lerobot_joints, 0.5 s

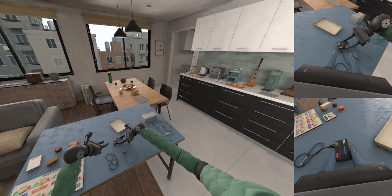R joints 30 26 -41 95 -104 59 -46, 781 15 39, 16 81 -57, 98 -20 0, 45. L joints 6 12 -9 126 -144 75 -18, 695 118 142, 62 -54 -56, -65 -76 0, 34. Torso joints 754. Camera 149 -28 743, 85 -27 -45, -30 -95 0
{"right_j1.pos": 30.4, "right_j2.pos": 25.5, "right_j3.pos": -41.1, "right_j4.pos": 95.2, "right_j5.pos": -104.5, "right_j6.pos": 58.9, "right_j7.pos": -45.6, "right_grip.pos": 41, "left_j1.pos": 6.1, "left_j2.pos": 12.5, "left_j3.pos": -9.2, "left_j4.pos": 125.6, "left_j5.pos": -144.3, "left_j6.pos": 75.3, "left_j7.pos": -17.8, "left_grip.pos": 31, "t1.pos": 753.9}

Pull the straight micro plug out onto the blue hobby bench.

{"right_j1.pos": 25.4, "right_j2.pos": 24.1, "right_j3.pos": -36.7, "right_j4.pos": 106.7, "right_j5.pos": -133.7, "right_j6.pos": 55.6, "right_j7.pos": -11.8, "right_grip.pos": 32, "left_j1.pos": 10.6, "left_j2.pos": 10.3, "left_j3.pos": -11.5, "left_j4.pos": 118.6, "left_j5.pos": -145.5, "left_j6.pos": 73.4, "left_j7.pos": -19.1, "left_grip.pos": 24, "t1.pos": 754.3}
